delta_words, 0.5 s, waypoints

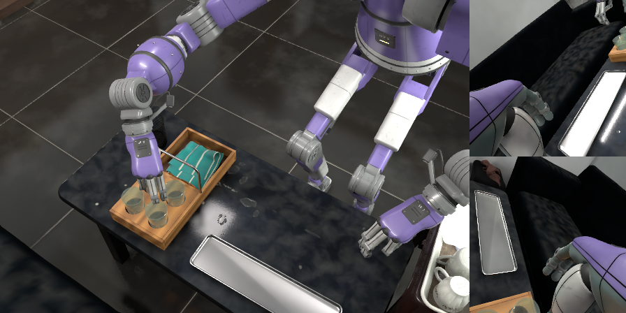R -183 854 590, -1 100 -1, 25 -1 -97, 62, tips 15 8 124, 24 85 126, 6 85 125, -10 40 66. L 296 818 418, -16 98 -8, 87 18 45, 57, tips 15 -11 125, 24 -82 125, 7 -83 125, -10 -40 66. Base. Camera 1485, 0 79 62, 100 0 0

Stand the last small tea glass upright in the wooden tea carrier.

R right 83 up 55 away 52 tipnear 5 cw 18 tipright 1 open 1t500500500i500500500m500499500r500500500 L right 0 open 1t500499500i500500500m500500500r500500500 B500500500
